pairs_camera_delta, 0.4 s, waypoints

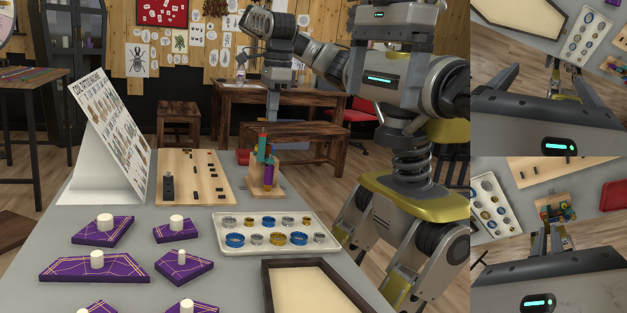R 89 -100 935, -7 95 31, -15 -31 94, 9. L 212 -94 562, -7 95 30, -35 -31 89, 110. Base. Camera 383, 7 -95 -30

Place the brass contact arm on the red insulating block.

R: position x=+4 y=+10 z=-3 rotation rx=-0.2 ry=+0.0 rz=-0.2 grip=-9 | L: position x=+0 y=+0 z=+0 | base forward=+0 left=+0 turn_left=+0.0
